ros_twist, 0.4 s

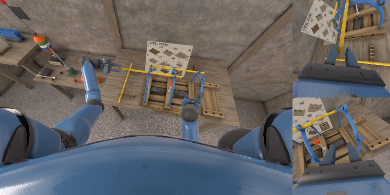R 409 -301 252, 72 -38 -57, -47 -88 0, 40. L 655 212 268, 27 -77 -57, -80 14 -58, 30. Base. Head 0 63. Camera 94 1 874, 45 0 -89, 0 -100 0

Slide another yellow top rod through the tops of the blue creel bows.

right_twist: {linear: {x: 0.000, y: 0.000, z: 0.000}, angular: {x: 0.00, y: 0.00, z: 0.00}}
right_gripper: {position: 0.040}
left_twist: {linear: {x: 0.001, y: 0.009, z: 0.000}, angular: {x: 0.00, y: 0.00, z: 0.00}}
left_gripper: {position: 0.030}
cmd_vel: {linear: {x: 0.000, y: 0.000}, angular: {z: 0.000}}
head: {pan: 0.00, tilt: 0.00}
